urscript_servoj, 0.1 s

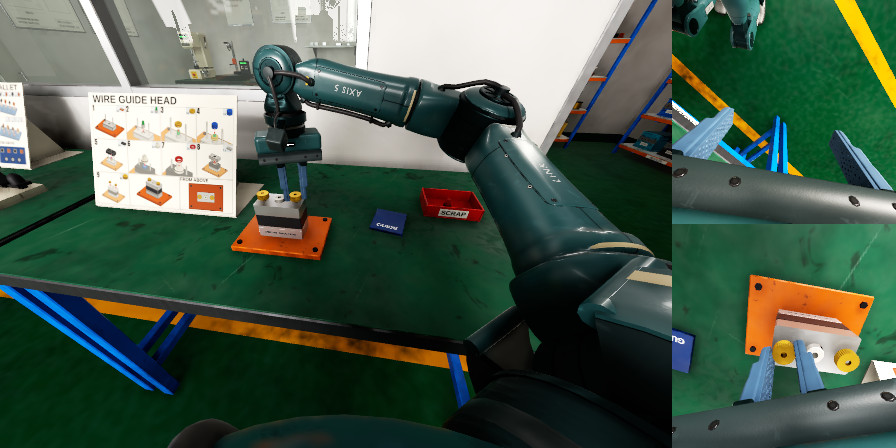R joints 108 32 -90 83 -76 101 -114, 506 -158 117, 0 0 -100, 24 97 0, 24. L joints 25 133 1 111 138 -100 16, 265 387 240, 0 0 -100, 0 100 0, 110. Torso joints 243. Base. Head -28 37. Camera 106 -41 345, 70 -37 -60, -47 -88 0
servoj([1.8890, 0.5599, -1.5780, 1.4456, -1.3222, 1.7648, -1.9882]) # right
rq_move(200) # right
servoj([0.4309, 2.3268, 0.0163, 1.9342, 2.4123, -1.7505, 0.2763]) # left
rq_move(0) # left
set_torso([0.243])
set_base([0.000, 0.000, 0.0000])
set_head([-0.4885, 0.6462])

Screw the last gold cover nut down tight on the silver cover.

servoj([1.9211, 0.5575, -1.6266, 1.4462, -1.2909, 1.7378, -1.4508]) # right
rq_move(254) # right
servoj([0.4321, 2.3261, 0.0157, 1.9341, 2.4121, -1.7510, 0.2760]) # left
set_base([0.000, 0.000, -0.0002])
